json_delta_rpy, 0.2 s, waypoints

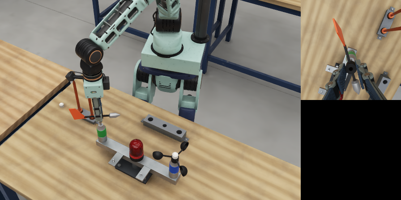R 513 -148 225, 0 0 -100, -94 -33 0, 25. Base. Camera 1316 259 1173, -68 -18 -71, -25 97 0

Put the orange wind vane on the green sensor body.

{"arm": {"position": {"x": 0.0, "y": 0.0, "z": -5.8}, "grip": 0.13}}
